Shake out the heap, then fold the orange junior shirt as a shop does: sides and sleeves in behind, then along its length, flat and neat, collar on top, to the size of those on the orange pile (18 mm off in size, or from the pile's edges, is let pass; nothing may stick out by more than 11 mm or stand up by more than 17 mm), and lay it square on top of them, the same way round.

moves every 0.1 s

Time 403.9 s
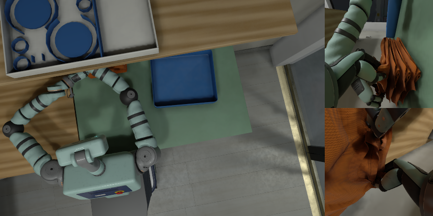C583 R393791369518556581414549485015t514527604i517554605m503555605e460768294 L398791338518564575412545483016t513474604i518446605m503445605e315775254

R499499498t497486502i501507501 L499498498t500508501m500495501
R500499498t499495500i500502500m500502500 L500499497500500501500t500503500i500498500m500498500
R500499497499500501500t501500500 L500499497
R499499497t501502500m500499500 L499499498500500501500t500499500
R499499498500500501500 L499499499
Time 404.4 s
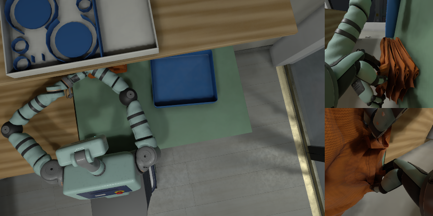C583 R391791368517557581413547484025t513520604i517558605m503558605e459768294 L397791338517564575411543484025t513479604i518442605m503442605e314774253

L500499499500500501500
hold
hold
R500499498500500501500 L500498498
R498499497 L498498497500500501500
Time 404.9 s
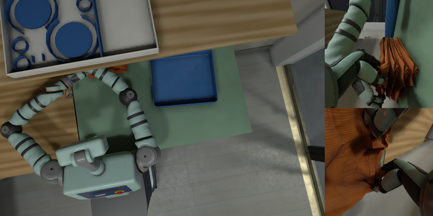C583 R391791368516557581413546485024t513521605i517557605m503558605e459769294 L396791337517564575411542484024t513479605i518442605m503442605e314773253

R497498497500500502500 L497499496500500502500
R496498497500500503500i501501500 L495499496499500502500
R494499496499500503500 L494499496499500503500
R493498495499500504500 L493499495500500503500
R493498495500499504500 L492498495500500503500
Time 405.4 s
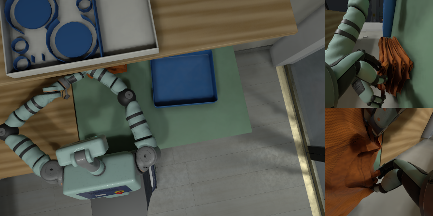C583 R386791367513559580410541484025t513521605i518558605m503558605e457769293 L392791336514565575409538483024t513479605i518442605m503442605e312770250

R493498496500499503500 L492498495499500503500
R492497496499500503500i499500500 L493498495499501503500
R492497495499500504500 L493497495499500504500
R493496495500500504500 L493497495499500504500
R494496495500500504500 L494496496500500503500
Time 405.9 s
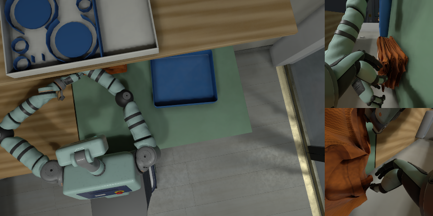C583 R381790366508560580408535483025t513521605i517558605m503558605e454769292 L387790334510567574407532483024t513479605i518442605m503442605e309765247

R495495494499500503500 L495495496500500503500
R496494493499500503500 L496494495499500503500e500492499
R497492493500500503500e501497501 L496492495499500503500e500490498
R498491493500500503500e501496500 L497491496499500503500
R499489493499500503500 L498489496
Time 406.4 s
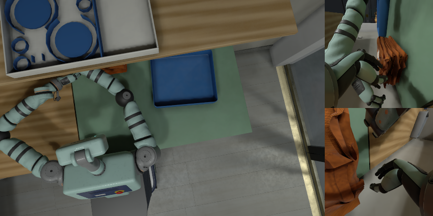C583 R378787363505561579406530483025t513521605i517558605m503558605e455768292 L384787332506568573405527483024t513479605i518442605m503442605e308760245

R500489493499500503500 L499490495500500502500
R500490494500500503500 L499491496500500503500
R500491494 L499491496
R500491494500500502500 L500490496499500502500
R500489494500500502500 L500490495
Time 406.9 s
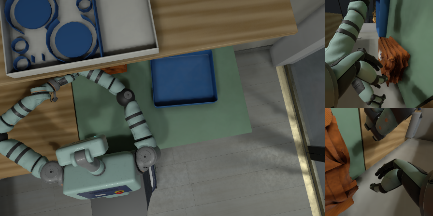C583 R377783360502562578405525483025t513521605i517558605m503558605e456767293 L382782330504569572404523483024t513479605i518442605m503442605e308757243

R501489494499500502500 L500490495500500502500
R501490494499500502500 L501489494
R502490495500500502500 L502489494500500501500
R502489495500500502500 L502490494500500502500
R502490495500500502500 L502490495
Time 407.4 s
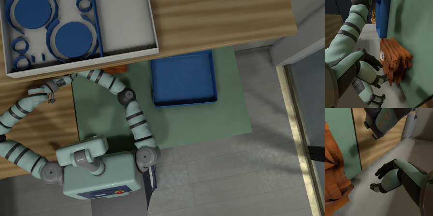C583 R377778358500563578404522483025t513521605i517558605m503558605e457765293 L382778328502569572404520483024t513479605i518442605m503442605e308754241

R502491495 L502491495499500501500
R502493496500500501500 L502493496499500501500
R502494497 L502494497
hold
hold
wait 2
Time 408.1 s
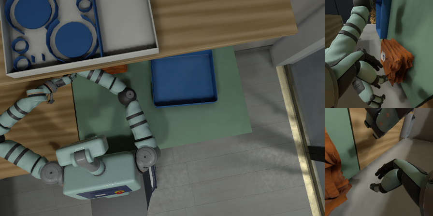C583 R377775357500563578404521483025t513521605i517558605m503558605e458764294 L382775326501570572403519483024t513479605i518442605m503442605e308752241

R505498499499500500500 L501498498
R508498499498500499500 L499498497
R510498499498500498500 L498498495
R513498499497501498500 L498498493
R516498499496502497500 L497497493499500500500
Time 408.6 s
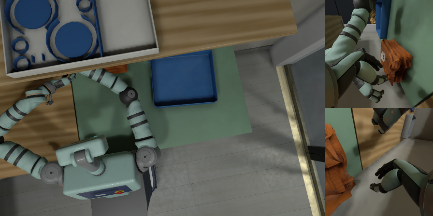C583 R381775357502565576404522483025t513521605i517558605m503558605e460764294 L381775325501570572403519483024t513479605i518442605m503442605e307752239

R518498500495501496500 L496497493
R518497500495501497500 L496497492
R518498499495502497500 L495497492499500500500
R518498499495502496500 L496497493
R518498499496501496500 L496498493
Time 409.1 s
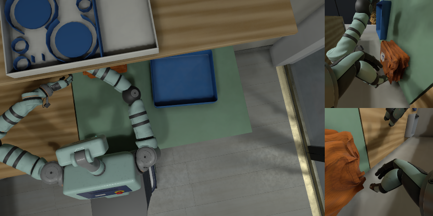C583 R390775358508572569405527483025t513521605i517558605m503558605e464762295 L378774321501571571403519482024t513479605i518442605m503442605e305751235

R518498499496501497500 L496498493499500500500
R518498499496501497500 L497497494
R519499498497501498500 L497497494
R519501497 L496497494499500500500
R520502497 L497497494
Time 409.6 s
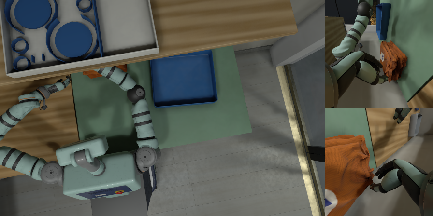C583 R400776357512575565406530483025t513521605i517558605m503558605e470763297 L375774318501572570403519482024t513479605i518442605m503442605e303751231

R520504498 L497497494
R520505497 L497497495
R519506497 L497497495
R517506497 L497497495499501500500
R516507496 L497497495
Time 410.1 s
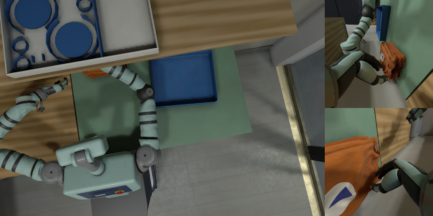C583 R410779356512575565406530483025t513521605i517558605m503558605e482768298 L373773315502572569403519483024t513479605i518442605m503442605e302751228

R514509496 L498497495
R511510496e512506500 L499498495
R509510497 L499499496
R508510497 L499499496
R505509497 L499498497
